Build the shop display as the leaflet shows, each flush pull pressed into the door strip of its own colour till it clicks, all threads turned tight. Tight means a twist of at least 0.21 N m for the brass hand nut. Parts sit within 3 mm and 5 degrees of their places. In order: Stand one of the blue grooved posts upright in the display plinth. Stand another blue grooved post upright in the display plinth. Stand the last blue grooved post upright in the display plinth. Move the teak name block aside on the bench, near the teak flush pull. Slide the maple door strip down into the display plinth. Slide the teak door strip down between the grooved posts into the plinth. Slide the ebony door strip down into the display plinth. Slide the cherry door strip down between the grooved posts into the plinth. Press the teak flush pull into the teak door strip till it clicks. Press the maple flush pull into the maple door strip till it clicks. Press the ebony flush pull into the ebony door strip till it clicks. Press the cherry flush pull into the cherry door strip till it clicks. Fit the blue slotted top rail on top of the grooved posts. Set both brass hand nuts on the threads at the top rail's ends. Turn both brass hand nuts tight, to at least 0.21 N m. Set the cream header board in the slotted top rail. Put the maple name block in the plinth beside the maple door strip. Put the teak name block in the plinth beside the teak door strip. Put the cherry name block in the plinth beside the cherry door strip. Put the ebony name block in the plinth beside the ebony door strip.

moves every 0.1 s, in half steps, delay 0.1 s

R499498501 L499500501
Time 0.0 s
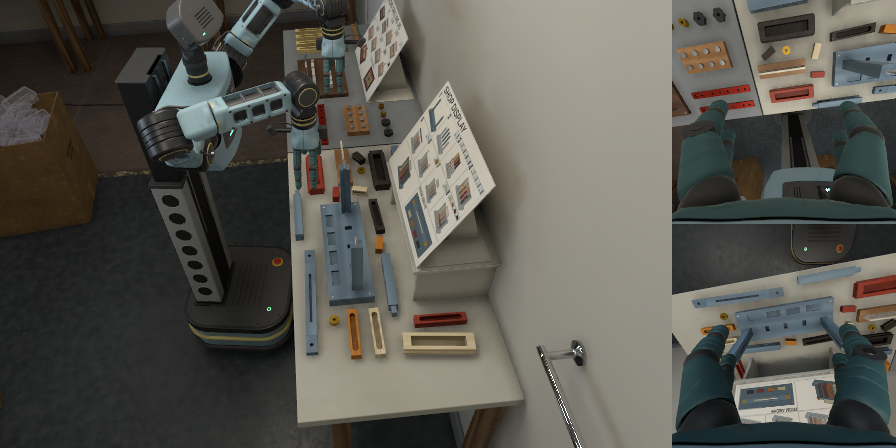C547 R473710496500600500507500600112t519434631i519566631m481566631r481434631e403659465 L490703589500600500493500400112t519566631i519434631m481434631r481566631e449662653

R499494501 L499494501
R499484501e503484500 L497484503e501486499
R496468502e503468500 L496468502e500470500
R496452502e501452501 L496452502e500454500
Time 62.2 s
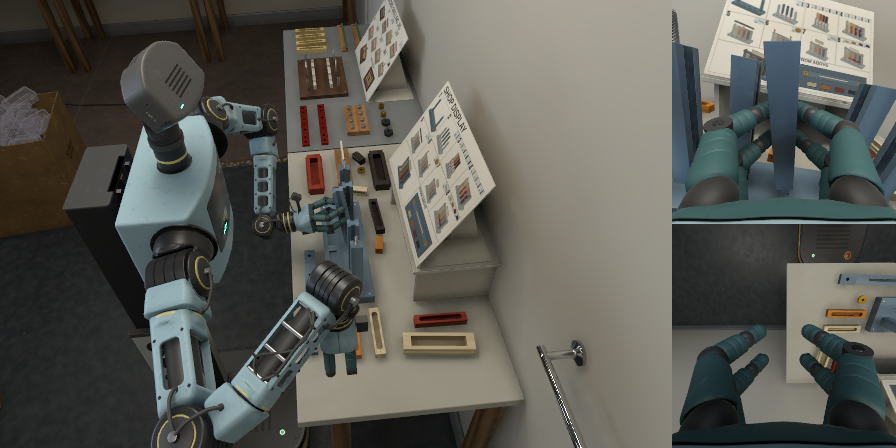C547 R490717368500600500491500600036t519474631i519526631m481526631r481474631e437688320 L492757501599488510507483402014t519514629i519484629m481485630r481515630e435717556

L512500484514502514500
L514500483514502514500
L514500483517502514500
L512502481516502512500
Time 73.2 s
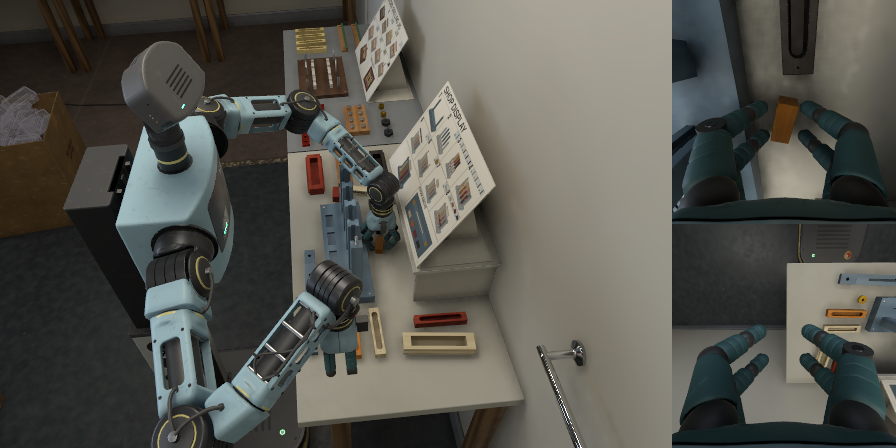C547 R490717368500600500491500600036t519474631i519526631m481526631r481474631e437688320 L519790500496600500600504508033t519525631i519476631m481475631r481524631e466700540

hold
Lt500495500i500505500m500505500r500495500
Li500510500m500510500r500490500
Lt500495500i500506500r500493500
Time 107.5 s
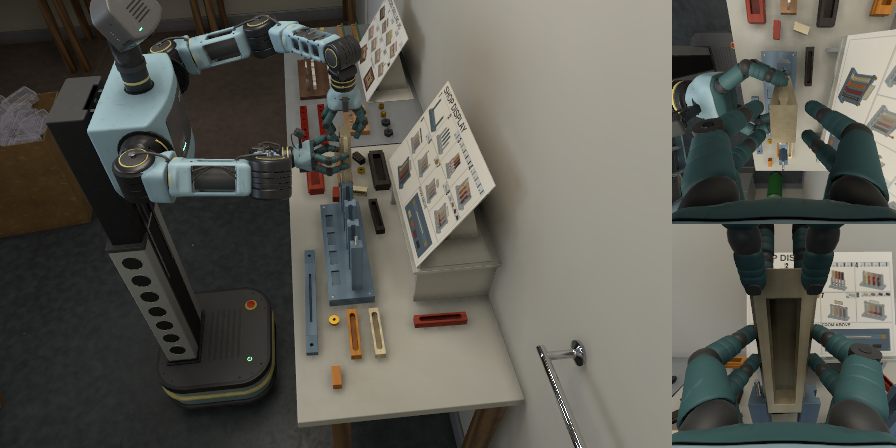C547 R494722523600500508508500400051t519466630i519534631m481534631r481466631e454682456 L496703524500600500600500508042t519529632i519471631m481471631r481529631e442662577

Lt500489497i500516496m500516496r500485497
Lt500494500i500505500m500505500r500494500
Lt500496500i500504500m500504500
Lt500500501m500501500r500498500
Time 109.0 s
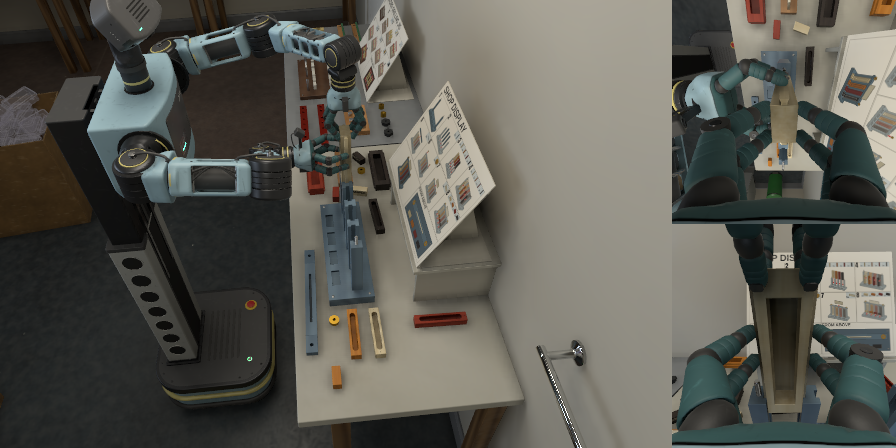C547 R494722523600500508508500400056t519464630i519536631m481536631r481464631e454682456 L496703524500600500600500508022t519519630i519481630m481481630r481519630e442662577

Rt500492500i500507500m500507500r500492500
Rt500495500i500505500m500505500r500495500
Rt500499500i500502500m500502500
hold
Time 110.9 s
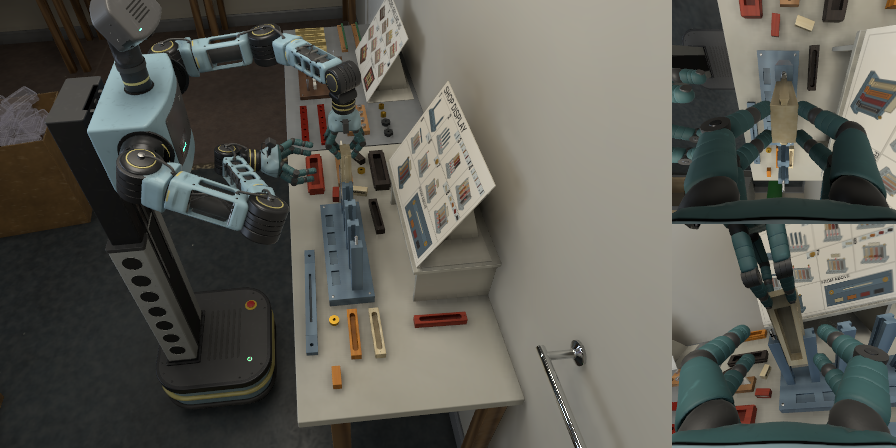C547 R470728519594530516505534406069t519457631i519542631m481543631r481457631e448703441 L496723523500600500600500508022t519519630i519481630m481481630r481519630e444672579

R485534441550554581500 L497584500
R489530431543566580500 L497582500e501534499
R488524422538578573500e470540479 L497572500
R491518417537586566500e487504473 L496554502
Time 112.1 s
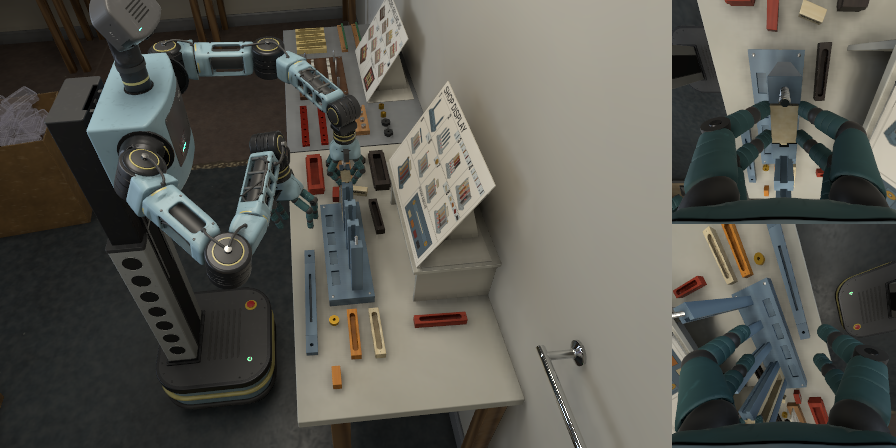C547 R463737471517598486412521542069t519457631i519543631m481543631r481457631e432694407 L496743523500600500600500508022t519519629i519481630m481481630r481519630e444680579

R485492380526612514500
R483494382523610511500
R484494393519600510500
R482494406514588505500
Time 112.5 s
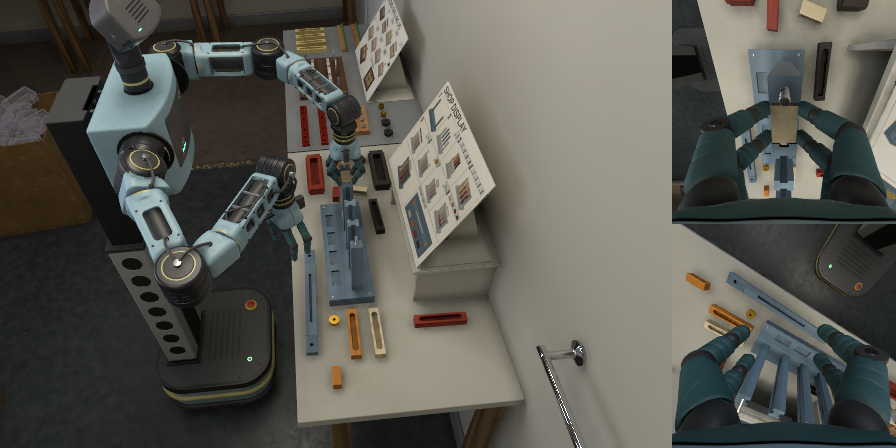C547 R460736451503600495455506589069t519457631i519543631m481543631r481457631e414686393 L496743523500600500600500508022t519519629i519481630m481481630r481519630e444680579

R484494427510570504500
R488496447507552504500
R491496469503532503500
hold
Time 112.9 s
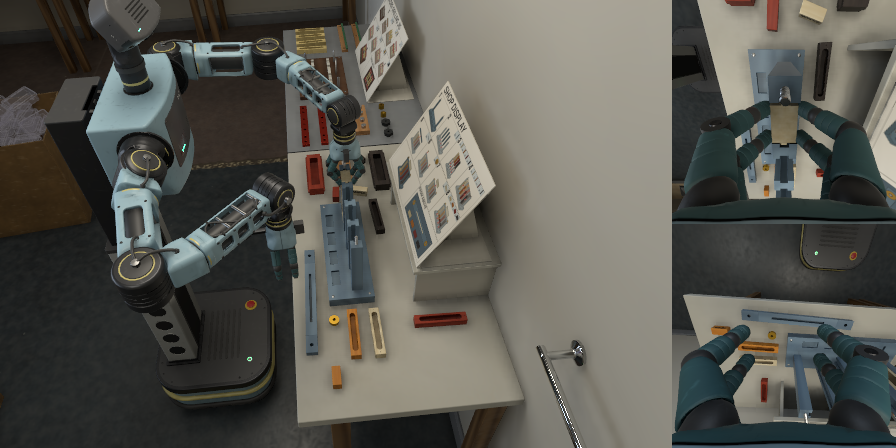C547 R458735440500600500490500600069t519457631i519543631m481543631r481457631e402680388 L496743523500600500600500508022t519519629i519481630m481481630r481519630e444680579

R497498497500504500500
hold
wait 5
R499500504
hold
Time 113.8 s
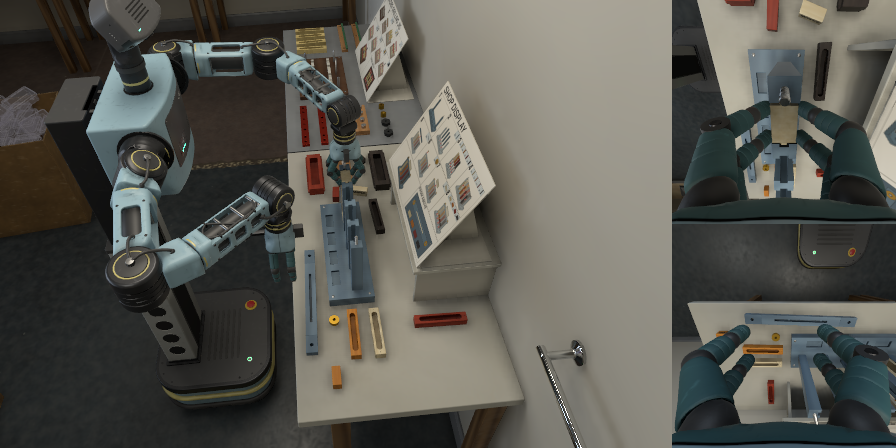C547 R458735440499600500491500600069t519457631i519543631m481543631r481457631e402679388 L496743523500600500600500508022t519519629i519481630m481481630r481519630e444680579

R499500504
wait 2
Lt500490497i500518493m500518493r500481493
Lt500499500i500502500m500502500r500498500
Lt500502500i500498500m500498500r500502500
Lt500504500i500496500m500496500r500504500
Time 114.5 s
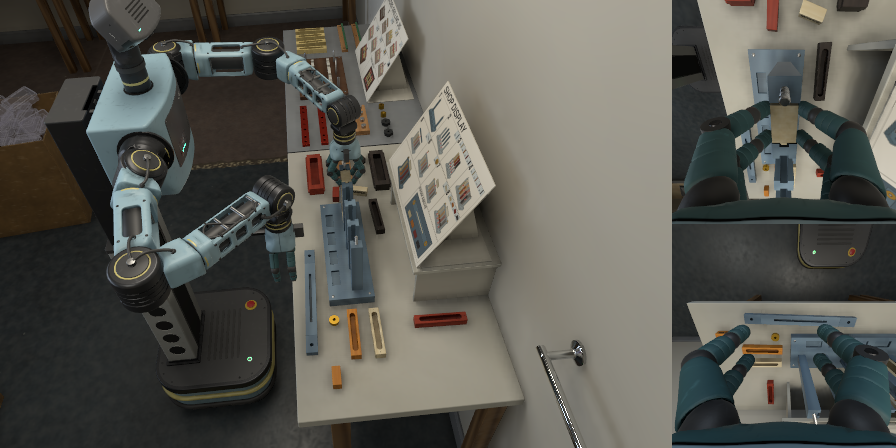C547 R458735440499600500491500600069t519457631i519543631m481543631r481457631e402679388 L496743523500600500600500508024t519520630i519480630m481480630r481520631e444680579

hold
hold
Li500498500m500498500r500502500
L497498503t500502500i500498500m500497500r500502500
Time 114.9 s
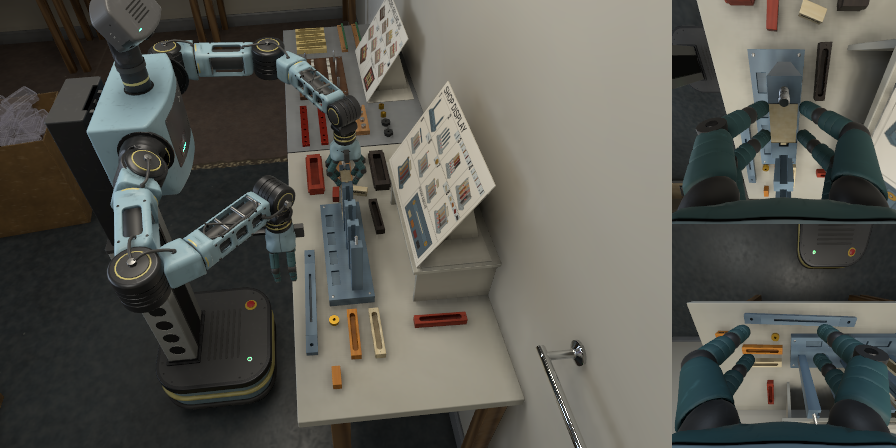C547 R458735440499600500491500600069t519457631i519543631m481543631r481457631e402679388 L496743523500600500600500508032t519524630i519476630m481476630r481524631e444680579

R497498503 Lt500502501i500497501m500497501r500502500
Lt500502501r500502500
Lt500502501
hold
R497490500 L497488503
R493470496 L497466503
R490448493 L493446507501498499500t500511500i500489500m500489500r500511500
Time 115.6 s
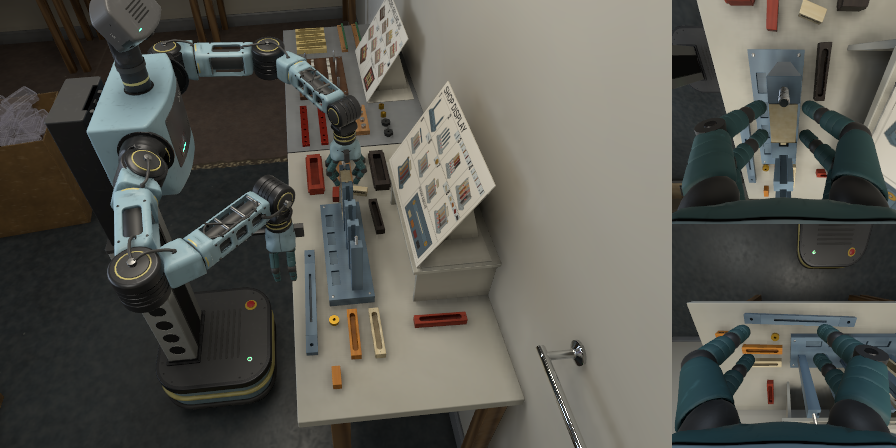C547 R458735440499600500491500600069t519457631i519543631m481543631r481457631e402679388 L496742523500600500600500508036t519526631i519474631m481474631r481526631e444680580

R486426489 L488434516504490498500t500521500i500479500m500479500r500521500
R486420489 L474440533508476497500t500519500
R487428490 L459452555514456494500
R490448493 L442476572515440495500r500506500
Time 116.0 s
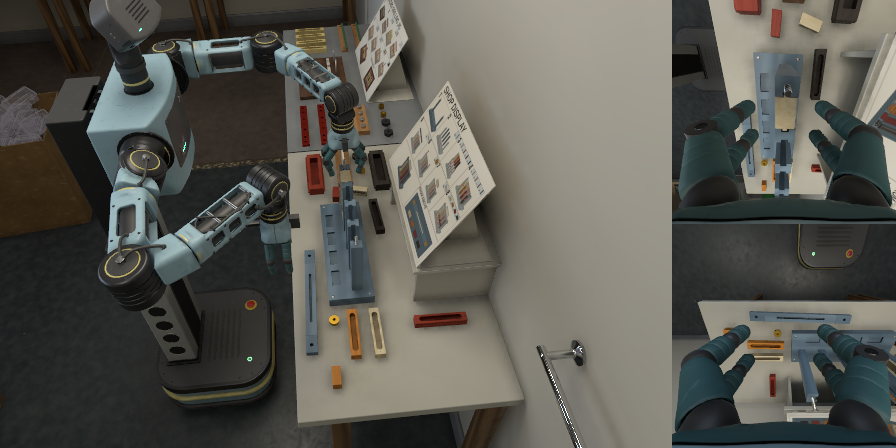C547 R456723438500600500491500600069t519457631i519543631m481543631r481457631e399676388 L494732526502600503599498516072t519545631i519457631m481457631r481543631e443674585

R493470499 L428502584513430498500
L425526584509432503500
L431546578503440506500e472512576
L443552565499454507500e473520566
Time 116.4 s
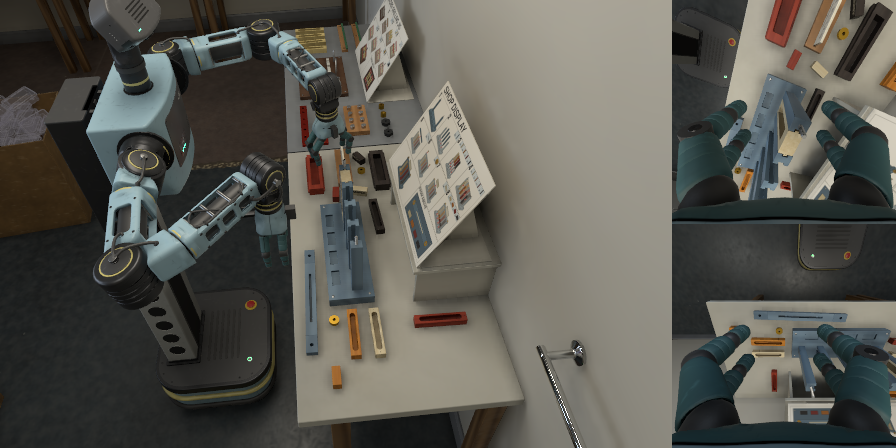C547 R456718437500600500491500600069t519457631i519543631m481543631r481457631e399676388 L482732540501599510585494552077t519547631i519453631m481453631r481547631e439675600

R497500500 L459550552496468507500e477520553
L473538537497480506500
L485522522
L493508510
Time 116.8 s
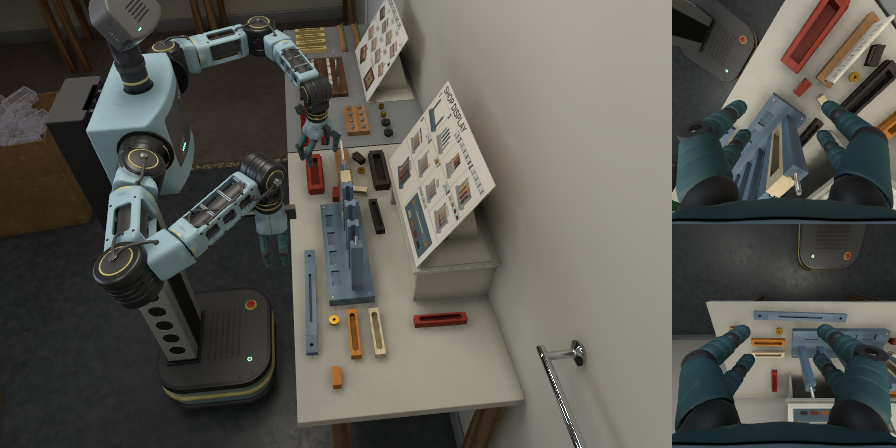C547 R456718437499600500491500600069t519457631i519543631m481543631r481457631e399676387 L475741548496600508573497568078t519547631i519453631m481453631r481547631e435677607

hold
hold
hold
hold
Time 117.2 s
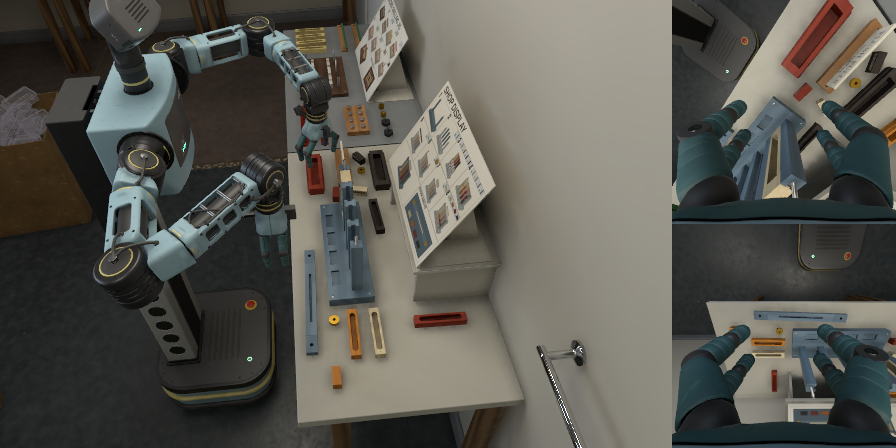C547 R456718437499600500491500600069t519457631i519543631m481543631r481457631e399676387 L475741549495600508573498568078t519547631i519453631m481453631r481547631e435677607

hold
L497500503
L499500504
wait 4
B504501500
B513504499
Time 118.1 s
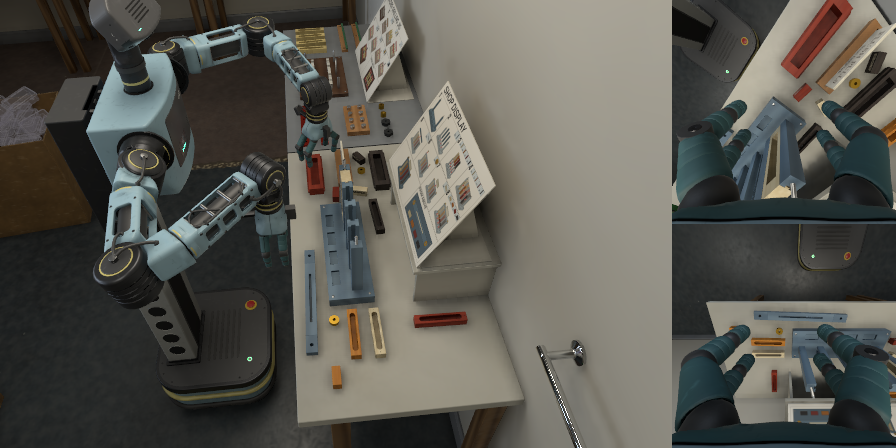C547 R456718437499600500491500600069t519457631i519543631m481543631r481457631e400676388 L475741549495600508573498568078t519547631i519453631m481453631r481547631e435677607

B523507499
B533510499
B541513499
B548515498
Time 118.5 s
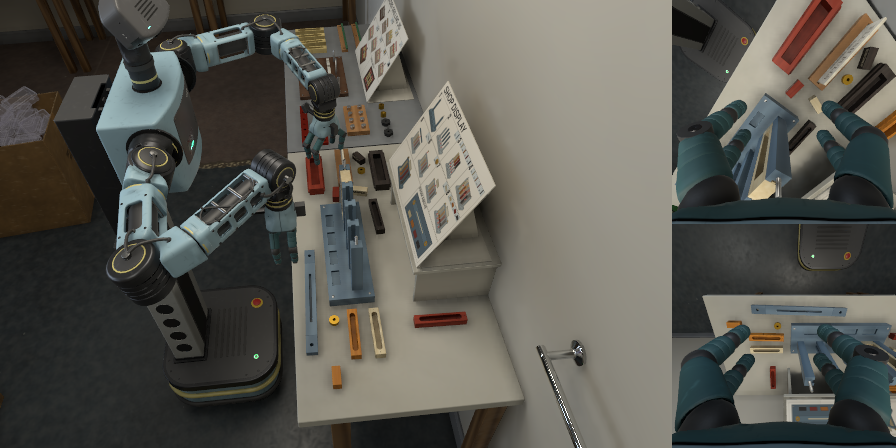C547 R465718441500600500491500600069t519457631i519543631m481543631r481457631e412676393 L485741553496600509573497568078t519547631i519453631m481453631r481547631e448678612

B552516497
L496498502 B554516497
B555516498
B553516498
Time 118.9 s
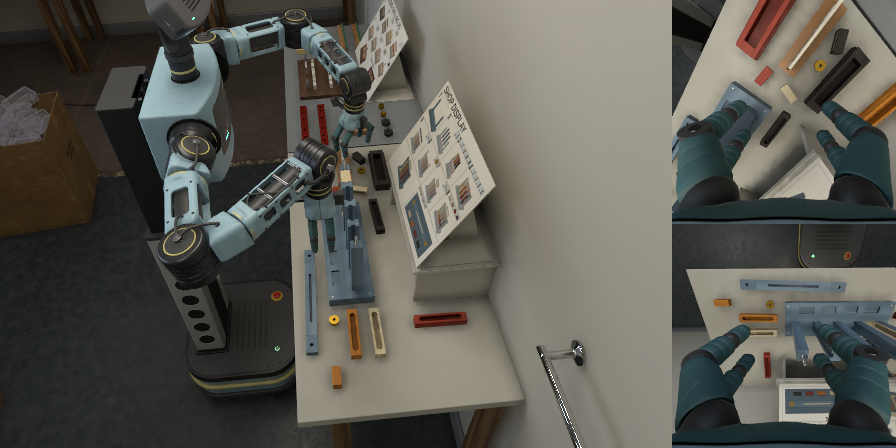C547 R486718449499600500492500600069t519457631i519543631m481543631r481457631e432676401 L507741560495600508574498567078t519547631i519453631m481453631r481547631e470677620

B549515498
B544513498
B537511499
B528509499
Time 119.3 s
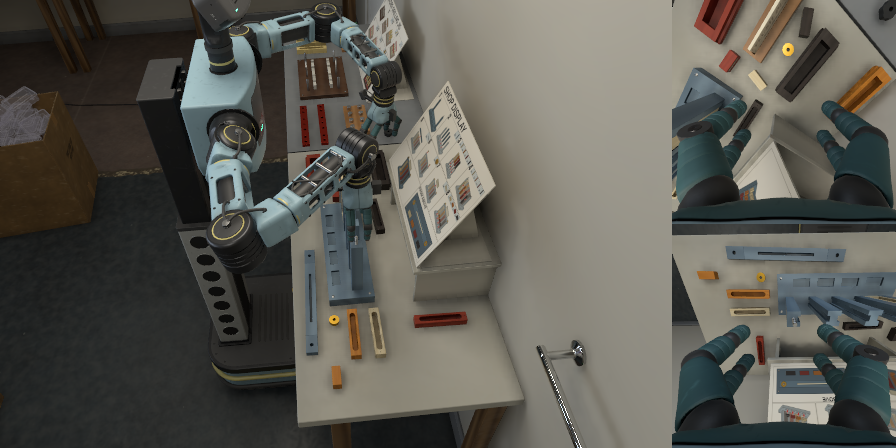C547 R505718456499600500492500600069t519457631i519543631m481543631r481457631e449675407 L527741567495600508574498567078t519547631i519453631m481453631r481547631e488677627

B517506499
B507502499
hold
hold
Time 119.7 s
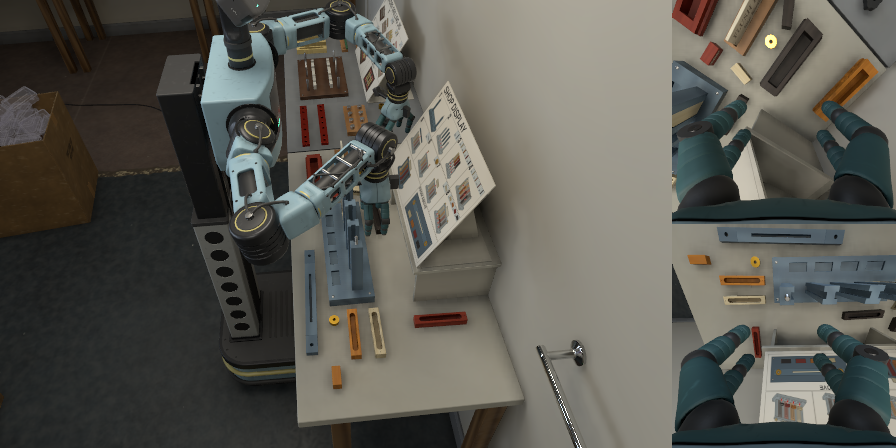C547 R511718458499600500493500600069t519457631i519543631m481543631r481457631e453675409 L533741570495600508574498567078t519547631i519453631m481453631r481547631e493677629

hold
hold
R504500504
hold
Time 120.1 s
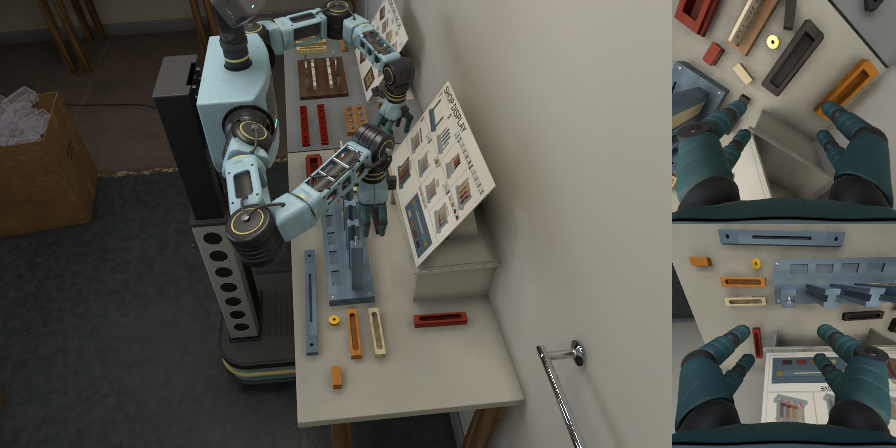C547 R511718458499600500493500600069t519457631i519543631m481543631r481457631e453676409 L532741569496600509574498567078t519547631i519453631m481453631r481547631e493677628

hold
hold
L507512513499508499500
L520528528497516497500
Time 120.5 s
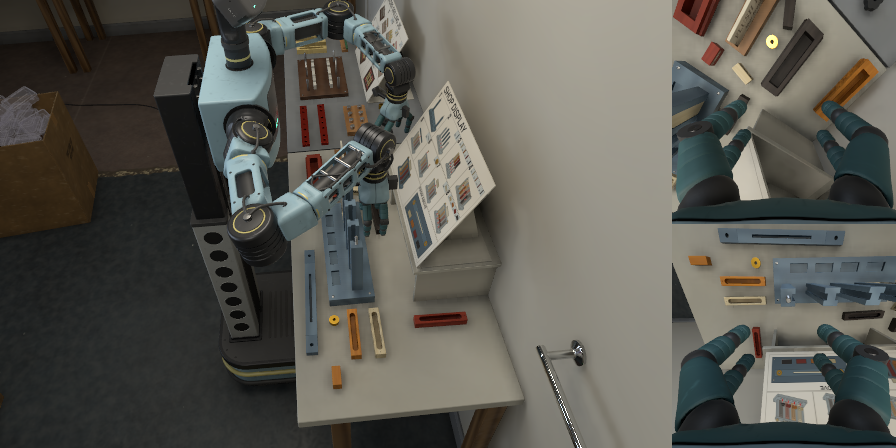C547 R511718458500600500493500600069t519457631i519543631m481543631r481457631e453676409 L532741569496600509575497567078t519547631i519453631m481453631r481547631e493678628

L538550547497526494500
L549564561497534492500
L561578572495542487500
L565584579495548485500
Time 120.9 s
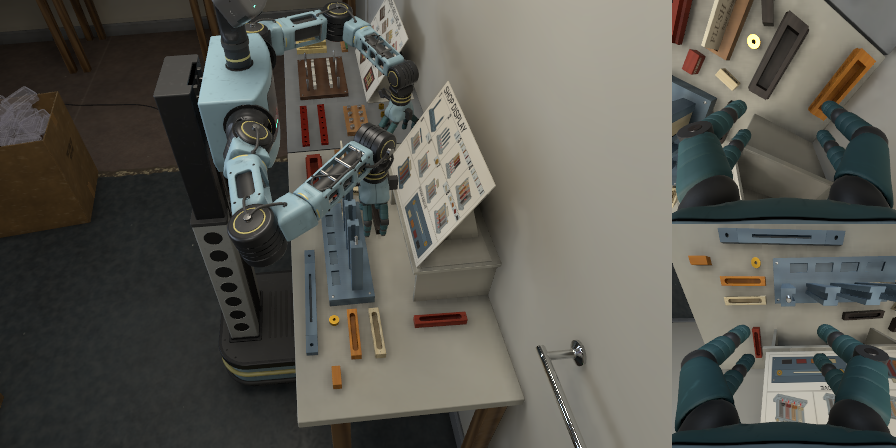C547 R511718458499600500493500600069t519457631i519543631m481543631r481457631e453676409 L539750577500600507584496554078t519547631i519453631m481453631r481547631e491682632

L568588582498550482500
L568586582500552480500
L564580575501548479500
L558568567501542479500e493522504
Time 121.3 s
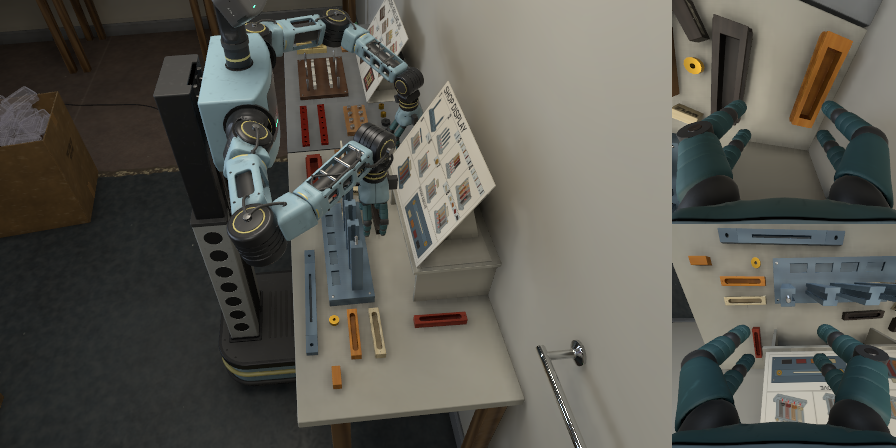C547 R511718458500600500493500600069t519457631i519543631m481543631r481457631e453676409 L551765590510599504596489527078t519547631i519453631m481453631r481547631e488688634

L546554553502534480500e496516502
L533540540501524484500e497514500
L519522524501514490500e493514502
Le497508500
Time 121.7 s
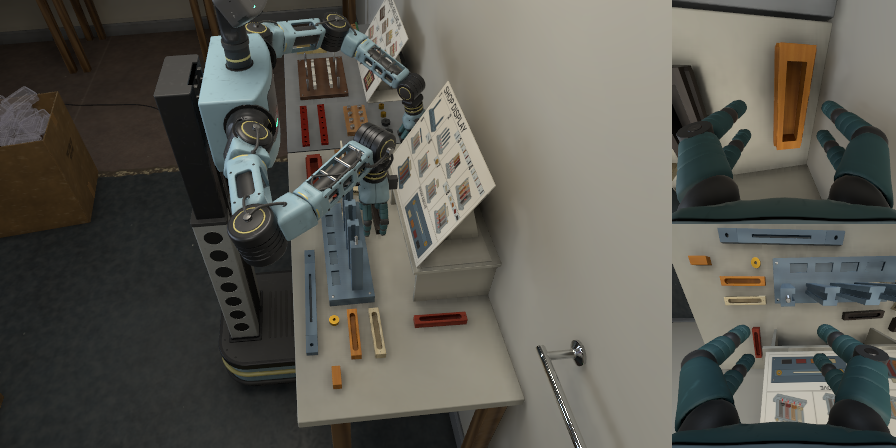C547 R511718458500600500493500600069t519457631i519543631m481543631r481457631e453676409 L560775600520598502598480507078t519547631i519453631m481453631r481547631e487691634

L500502503
L499500501500500497500
hold
hold
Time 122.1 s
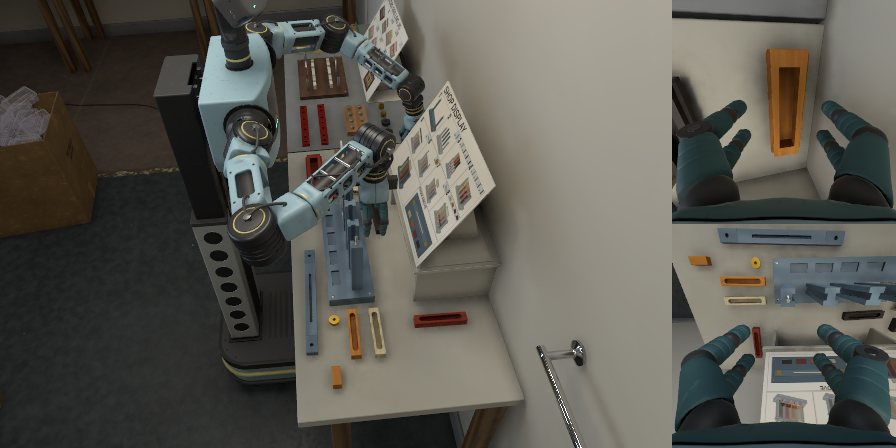C547 R511718458499600500493500600069t519457631i519543631m481543631r481457631e453676409 L560775600522598502597478506078t519547631i519453631m481453631r481547631e487691635

hold
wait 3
L497500497
hold
hold
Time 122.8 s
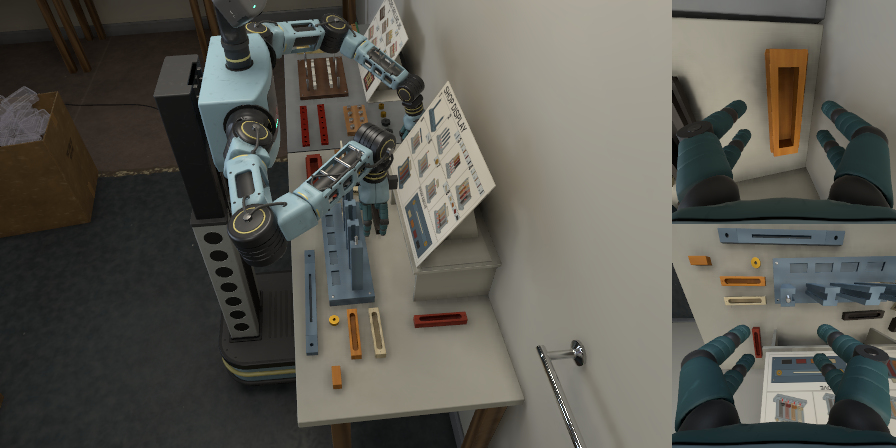C547 R511718458499600500493500600069t519457631i519543631m481543631r481457631e453676409 L560775600522598502597478507078t519547631i519453631m481453631r481547631e487692634

hold
hold
L501506501500500503500t500497500i500504500m500504500r500496500
L506514503500502508500t500488500i500518500m500517500r500482500
L513530501500502514500t500497500i500505500m500505500r500495500
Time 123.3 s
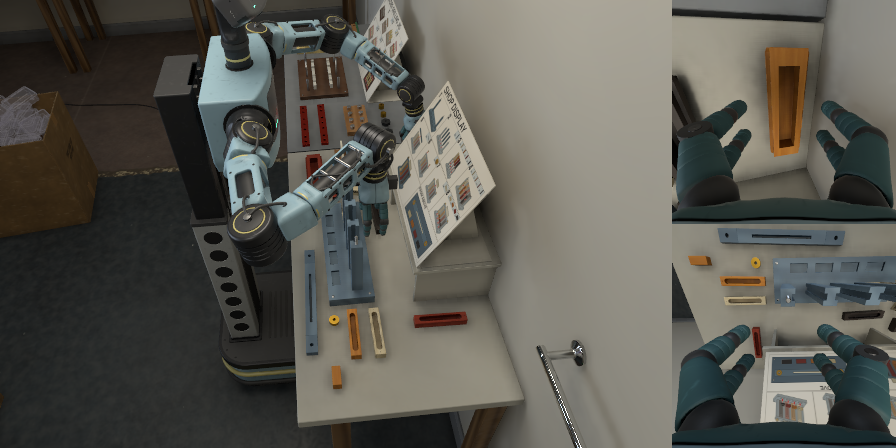C547 R511718458500600500493500600069t519457631i519543631m481543631r481457631e453676409 L561776600520598502598480506070t519544631i519457631m481457631r481543631e488692633

L517540500498502517500t500486499i500520498m500520498r500480498
L514544500499500513500t500502500i500495500m500496500r500505500
L508540500m500495500
L503538500
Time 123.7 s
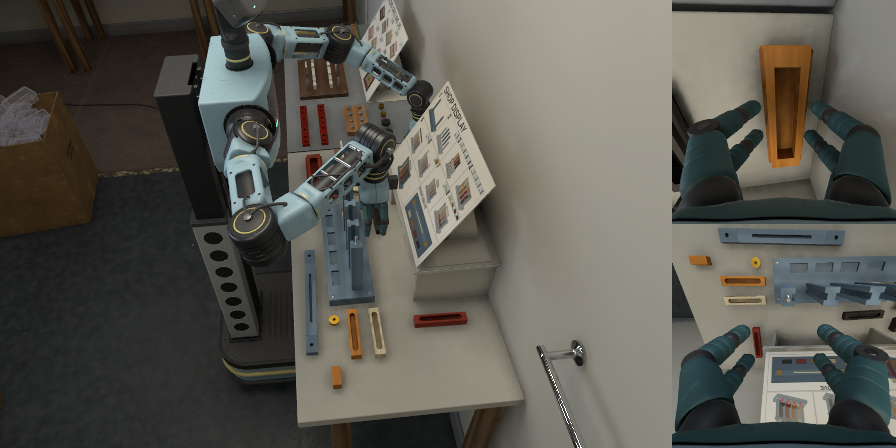C547 R511718458499600500493500600069t519457631i519543631m481543631r481457631e453676409 L563783600512599501599488506059t519539631i519463631m481464631r481537631e491697625

L501536501t500503500
L501532501
L501524501
L500514500
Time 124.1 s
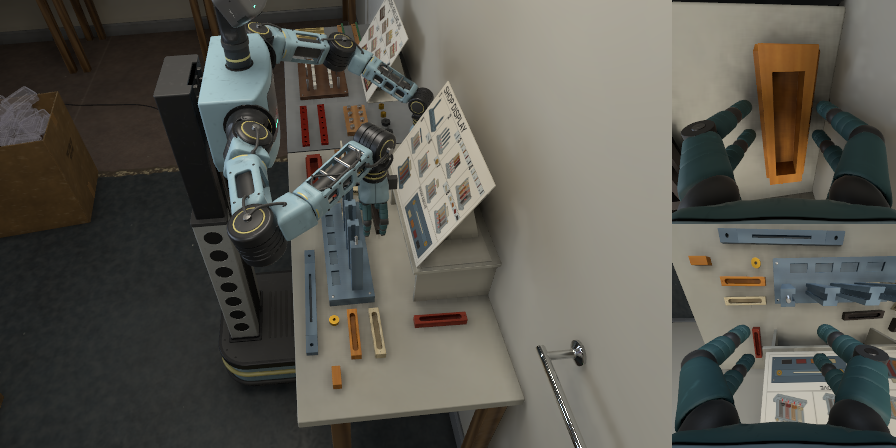C547 R511718458500600500493500600069t519457631i519543631m481543631r481457631e453676409 L564789600512599501599488506067t519542631i519458631m481459631r481542631e492701621

hold
hold
Lt500494500i500505500m500506500r500495500
Lt500498500i500503500m500504500r500497500
Lt500489499i500517498m500517498r500483498
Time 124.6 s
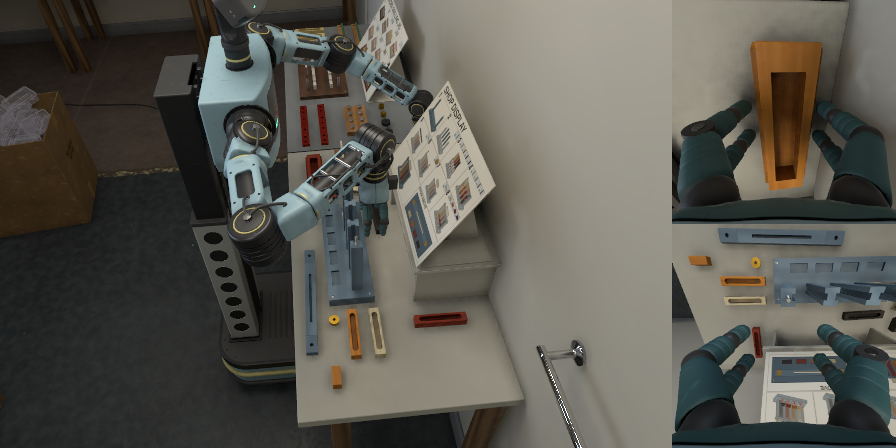C547 R511718458499600500493500600069t519457631i519543631m481543631r481457631e453676409 L564790600512599501599488506063t519539631i519460631m481461631r481540631e492701620

Lt499500500i500505500m500505500r500495500
Lt500501500i500505500m500501500r500499500
Lt500491499i500513498m500514498r500486498
Lt500479496i500529492m500530492r500470492
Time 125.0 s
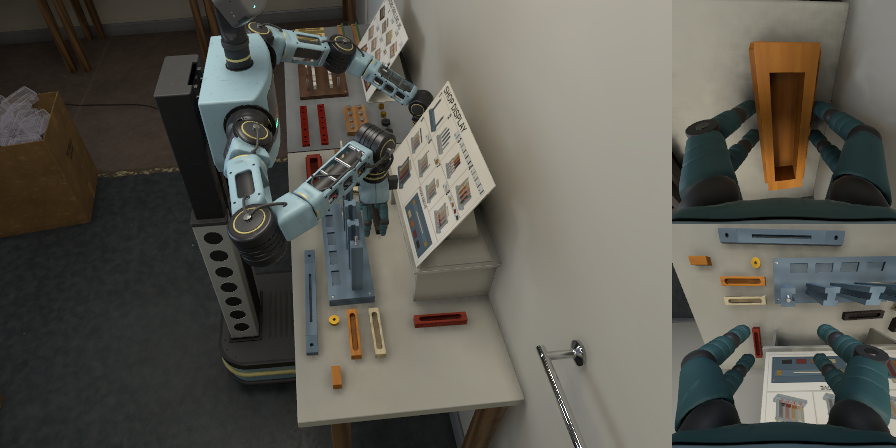C547 R511718458499600500493500600069t519457631i519543631m481543631r481457631e453676409 L564790600512599501599488506055t518537631i519466631m481465631r481537631e492701620

Lt500471492i500540485m500541485r500458485
hold
Lt500474493i500540485
Lm500540484
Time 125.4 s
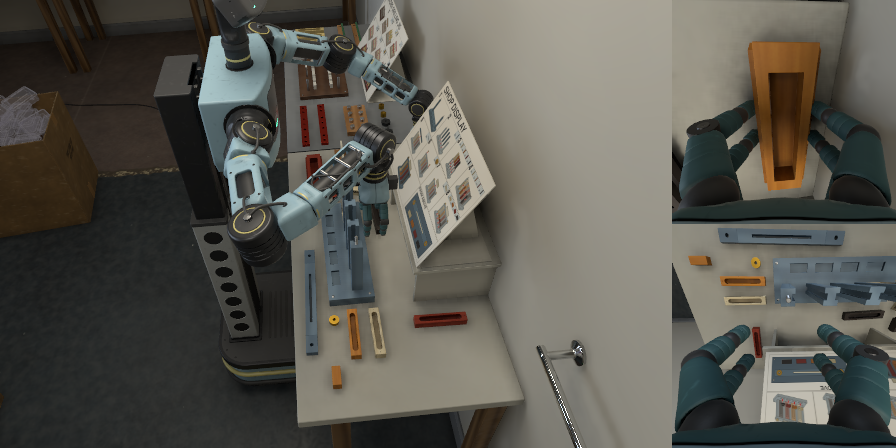C547 R511718458499600500493500600069t519457631i519543631m481543631r481457631e453676409 L564790600512599501599488506052t518534630i519466631m481466631r481534631e492701620

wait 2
L494478500
L492458500
L490438502
L487428502e497458535
L486416500497502500500e492452540
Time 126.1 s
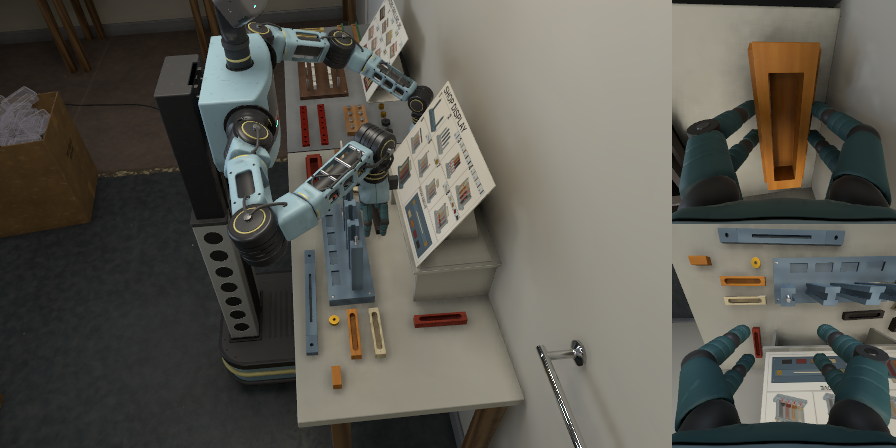C547 R511718458499600500493500600069t519457631i519543631m481543631r481457631e453676409 L563782600513599501599487506052t518534630i519466631m481466631r481534631e491696626

L482406496494506497500e488450547
L476392491490512493500e473448560
L470380488488518489500e465446566
L467366482487524482500
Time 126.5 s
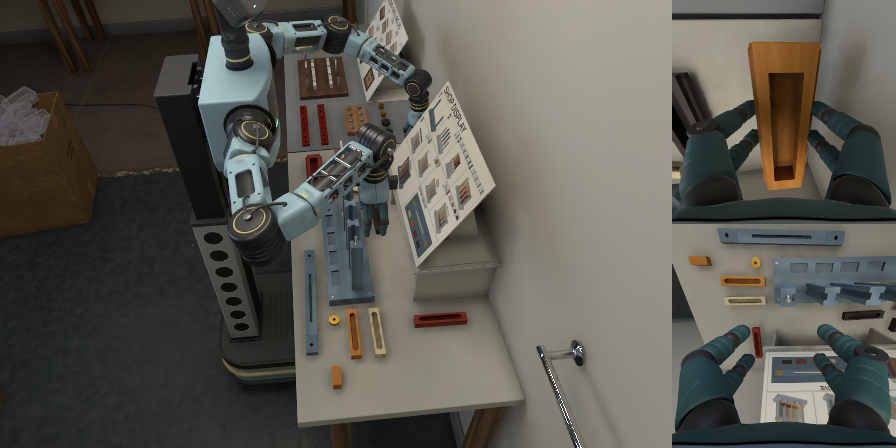C547 R511718458499600500493500600069t519457631i519543631m481543631r481457631e453676409 L561767598516599497599484502052t518534630i519466631m481466631r481534631e487687636

L463362478485530475500
L463358470485534469500
L464364465489538465500
L468376461496536463500
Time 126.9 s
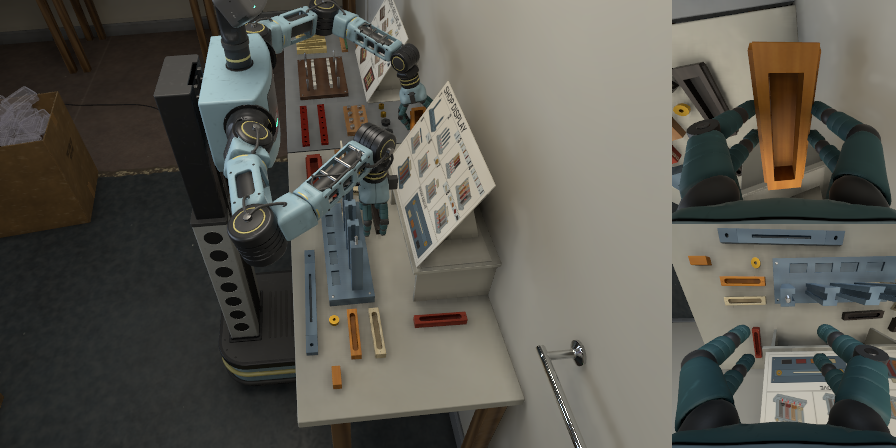C547 R511718458499600500493500600069t519457631i519543631m481543631r481457631e453676409 L555743594530594486594469487052t518534630i519466631m481466631r481534631e476679648

L474394461501534462500
L481418465504528467500
L487442471505522474500e485480510
L493466482504514484500
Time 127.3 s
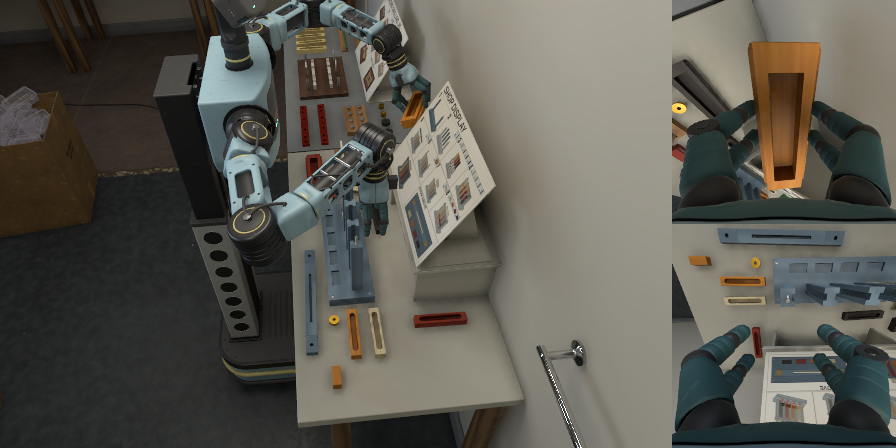C547 R511718458499600500493500600069t519457631i519543631m481543631r481457631e454676409 L552726587546587480581450470052t518534630i519466631m481466631r481534631e471676652

L496484490
hold
hold
hold
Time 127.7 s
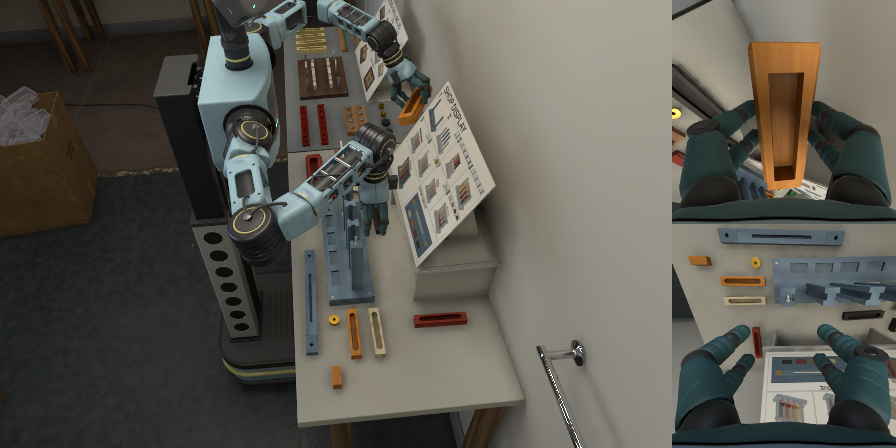C547 R511718458499600500493500600069t519457631i519543631m481543631r481457631e453676409 L551723585549585479577447465052t518534630i519466631m481466631r481534631e471675652

B497499500
B490494500
B479488501
B467482501
B457477501
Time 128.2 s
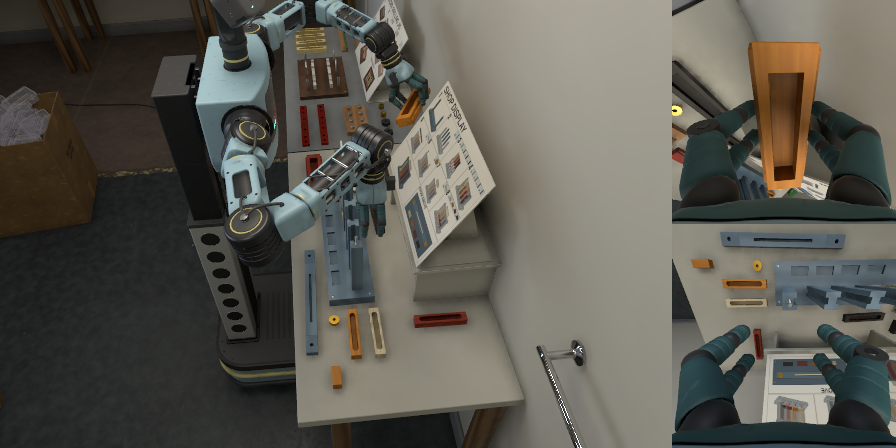C547 R507718456499600500492500600069t519457631i519543631m481543631r481457631e446675404 L547724583549585479577447466052t518534630i519466631m481466631r481534631e462675648

B450473501
B445470501
B442468501
B442468501
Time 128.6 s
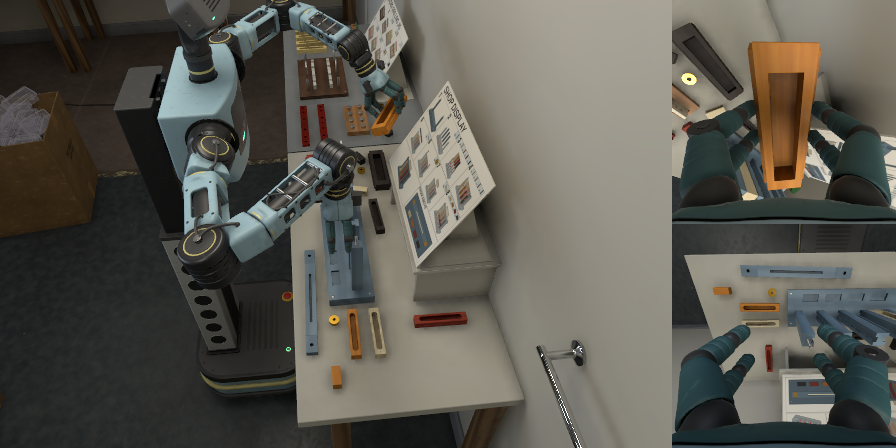C547 R485717442500600500492500600069t519457631i519543631m481543631r481457631e425676391 L525723570549584479577446466052t518534630i519466631m481466631r481534631e441675634

B444469501
B449472501
B456476501
B466482501
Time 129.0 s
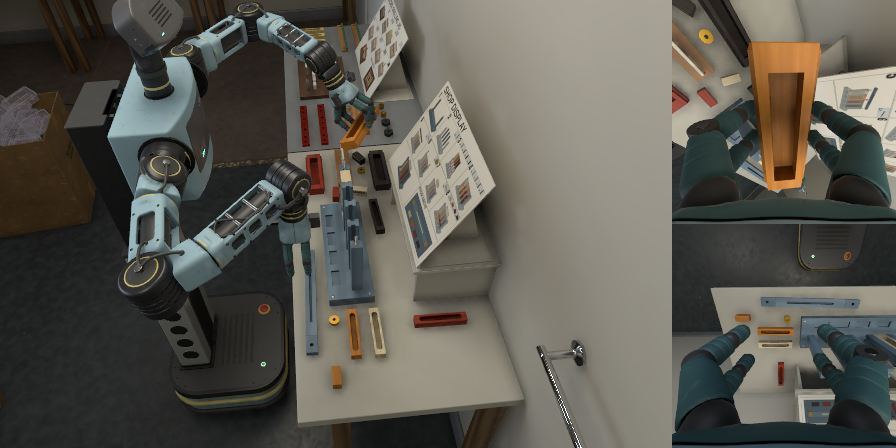C547 R464718428500600500492500600069t519457631i519543631m481543631r481457631e406676378 L503723555549584479577446466052t518534630i519466631m481466631r481534631e421675621

B476487501
B488494501
hold
hold
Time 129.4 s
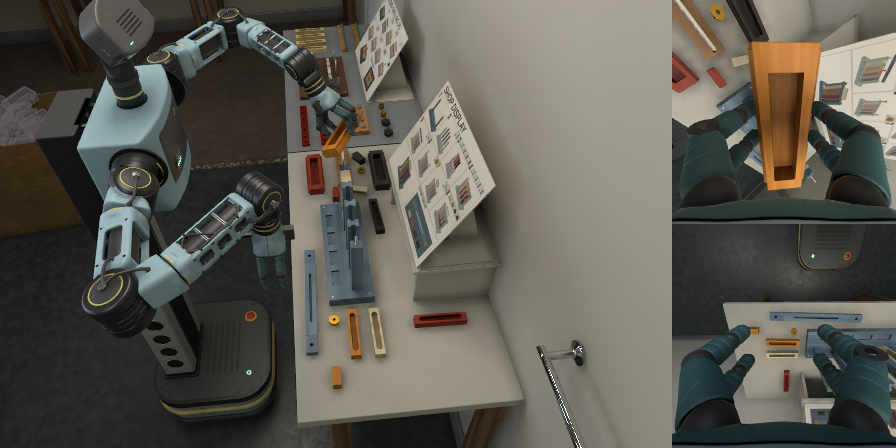C547 R455718423500600500492500600069t519457631i519543631m481543631r481457631e400676374 L495723551549584479577446466052t518534630i519466631m481466631r481534631e414675617

hold
hold
hold
hold
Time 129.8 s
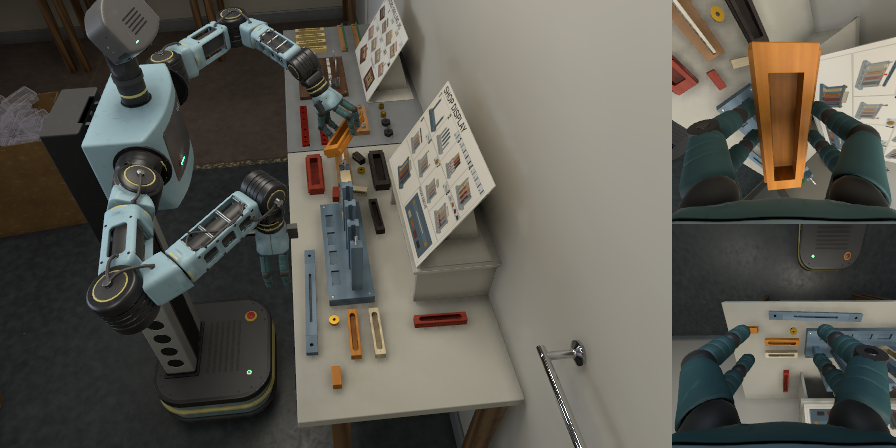C547 R457718424499600500492500600069t519457631i519543631m481543631r481457631e399676374 L496723551549585479578447466052t518534630i519466631m481466631r481534631e414675617

hold
L500500503
hold
hold
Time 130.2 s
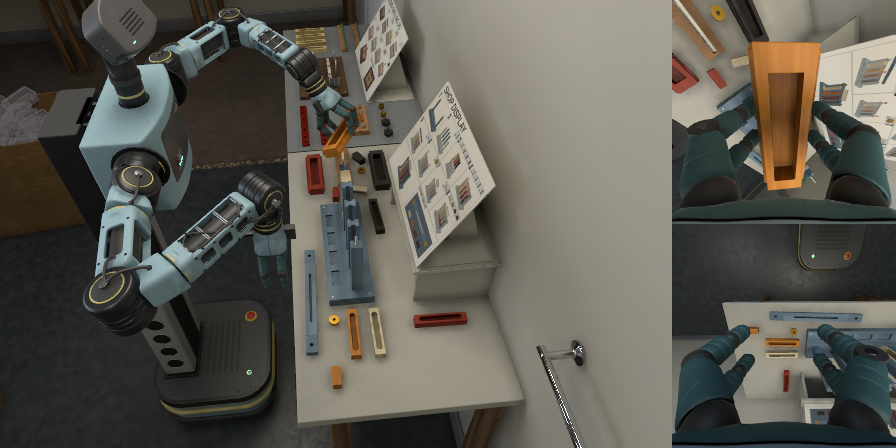C547 R457718423499600500492500600069t519457631i519543631m481543631r481457631e400676374 L496723551549585479578447466052t518534630i519466631m481466631r481534631e414675617

hold
R507492515504486498500t500509500i500491500m500491500r500509500 L495488485508506491500
R523486533507470498500t500513500i500488500m500488500r500512500 L498480468519514480500
R544476556510448496500i500488500m500488500r500512500 L500470442533522465500
